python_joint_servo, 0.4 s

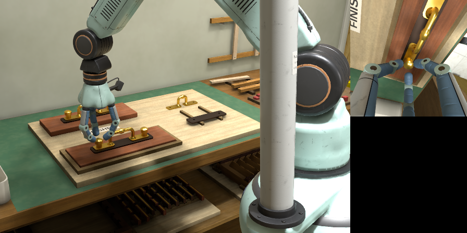R joints -16 36 99 -3 38 -142, 484 146 81, 0 0 -100, -94 34 0, 25, tips 0 -21 146, 17 10 146, -18 10 146. Torso joints 286. Base. Camera -360 732 575, 63 -66 -40, -72 -70 2
arm.servo_j([-0.283, 0.629, 1.723, -0.056, 0.668, -2.475])
arm.gripper.move(0.025)
arm.move_thumb(0.000, -0.021, 0.146)
arm.move_index(0.017, 0.010, 0.146)
arm.move_middle(-0.018, 0.010, 0.146)
torso.move(0.286)
base.move(0.000, 0.000, 0.000)

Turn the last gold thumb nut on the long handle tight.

arm.servo_j([-0.283, 0.635, 1.724, -0.058, 0.661, -2.952])
arm.gripper.move(0.024)
arm.move_thumb(0.000, -0.020, 0.146)
